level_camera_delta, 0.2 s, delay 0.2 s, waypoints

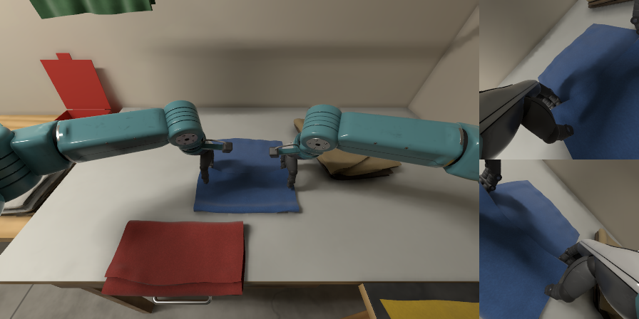R 138 427 355, 0 98 -22, 0 22 98, 39, tips 15 19 124, 21 74 125, 4 73 125. L -94 426 370, 0 98 -22, 0 -22 -98, 38, tips 15 -19 124, 21 -73 125, 4 -72 125. Base. Head 0 45. Camera 1300, 0 71 71, 100 0 0

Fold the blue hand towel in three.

R500500503512500501499t500501500i500500500m500501500 L500501503511500500501t500500501i500499500m500498500 B500500500 E500499
